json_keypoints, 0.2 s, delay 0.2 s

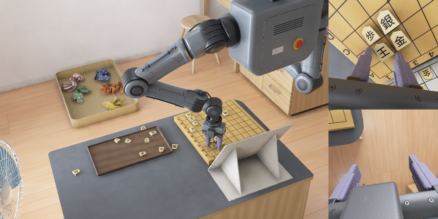R 376 -168 194, 25 21 -95, 97 -3 25, 94. L 54 224 49, 0 0 -100, -78 -63 0, 42. Base. Camera -1150 994 1305, 74 -33 -59, -45 -89 -7
{"right": {"points": [346.3, -192.9, 307.2, 321.3, -166.4, 179.5, 431.6, -169.9, 208.0]}, "left": {"points": [53.9, 223.5, 168.7, 30.1, 204.3, 48.6, 78.0, 243.2, 48.7]}, "base": [0.0, 0.0, 0.000]}

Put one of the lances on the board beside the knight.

{"right": {"points": [346.1, -192.9, 307.1, 321.1, -166.4, 179.3, 431.4, -169.9, 207.8]}, "left": {"points": [60.9, 233.1, 194.1, 39.8, 213.6, 74.1, 82.1, 252.8, 74.1]}}
